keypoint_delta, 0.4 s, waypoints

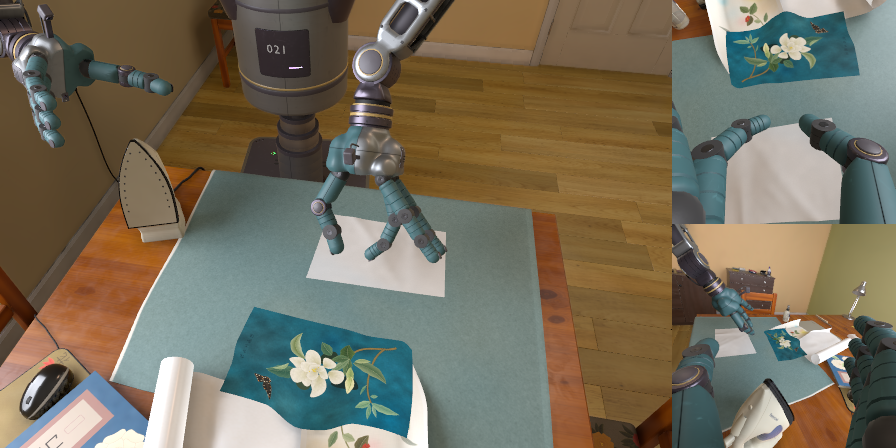R -437 523 818, 79 7 -61, -59 -19 -78, 202, tips 0 -119 232, 37 116 235, 0 116 235, -37 116 235. L 38 745 647, -12 78 -62, -94 12 32, 44, tips 0 38 232, 37 -160 211, 0 -34 234, -37 -162 209. Camera 859, 0 73 69, 100 0 0

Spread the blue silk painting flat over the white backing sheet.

R500500500500500500500500500 L476511423496497501486507508t500496499i500496496m500505499r500499498
